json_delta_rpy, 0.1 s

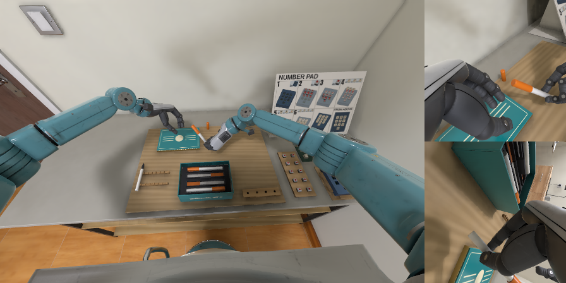R 537 -7 878, 51 54 -67, -81 56 -16, 0, tips 17 36 124, 16 57 125, 7 45 63. L 562 111 952, -28 -41 -87, -90 42 9, 25, tips 15 -26 125, 24 -67 126, 6 -67 125. Base. Camera 132 -5 1392, 62 -4 -78, -6 -100 0

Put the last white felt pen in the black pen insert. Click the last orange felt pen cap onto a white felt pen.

{"right": {"position": {"x": -9.9, "y": -1.2, "z": 9.3}, "rotation": {"roll": -2.3, "pitch": 2.4, "yaw": 1.8}}, "left": {"position": {"x": -7.3, "y": 6.5, "z": -0.3}, "rotation": {"roll": 1.3, "pitch": -1.7, "yaw": -3.7}, "grip": 0.27}}
